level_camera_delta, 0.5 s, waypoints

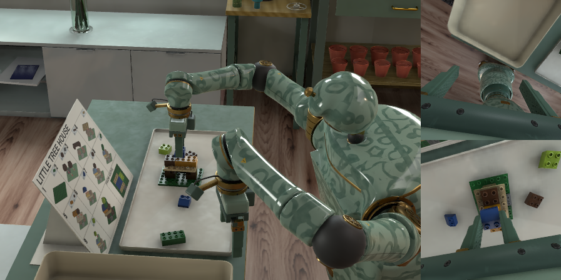R -85 1102 1762, -1 100 0, 8 0 100, 30. L 49 943 1172, 0 100 0, -18 0 98, 110. Base. Camera 2002, 0 52 86, 100 -1 0

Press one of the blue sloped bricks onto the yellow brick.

R503509505500503499470 L500500500 B500500500
